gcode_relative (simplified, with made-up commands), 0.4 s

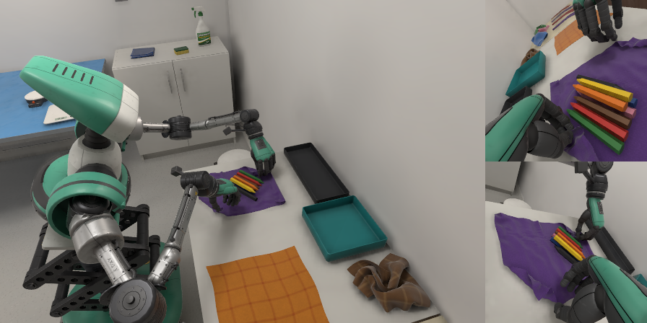R 462 -127 50, 0 0 -100, 76 64 0, 26, tips 15 26 124, 21 68 125, 4 67 125, -13 68 122, -28 70 109. L 638 27 18, 0 -4 -100, -18 98 -4, 0, tips 15 -45 122, 20 -56 125, 4 -53 124, -13 -50 122, -28 -52 110. Base. Camera 399 -846 802, 15 77 -63, 97 -24 -5

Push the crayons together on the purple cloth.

T1 G91 G1 X0.0 Y0.0 Z0.0 A0.0 B0.0 C0.0 S25.8
T2 G91 G1 X1.3 Y2.9 Z6.5
T2 M100 (ring) 0.0 1.0 -0.4
